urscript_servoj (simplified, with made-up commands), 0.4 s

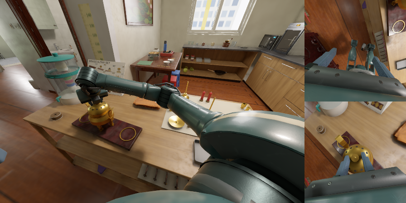R joints 76 20 -65 87 -136 91 57, 614 -76 209, 57 -1 -82, -2 -100 -1, 36. L joints 107 43 -64 119 -59 115 -94, 314 160 355, 0 0 -100, 0 -100 0, 110. Torso joints 337. Base. Head -37 36. Camera 99 -53 520, 65 -49 -59, -60 -80 0
right: servoj([1.3243, 0.3431, -1.1319, 1.5123, -2.3706, 1.5821, 1.0029])
right: rq_move(171)
left: servoj([1.8628, 0.7473, -1.1241, 2.0728, -1.0293, 1.9990, -1.6442])
left: rq_move(0)
set_torso([0.337])
set_base([0.000, 0.000, 0.0000])
set_head([-0.6459, 0.6290])

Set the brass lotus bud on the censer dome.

right: servoj([1.3391, 0.3372, -1.1257, 1.5054, -2.3612, 1.5934, 0.9971])
right: rq_move(166)
set_head([-0.6437, 0.6292])
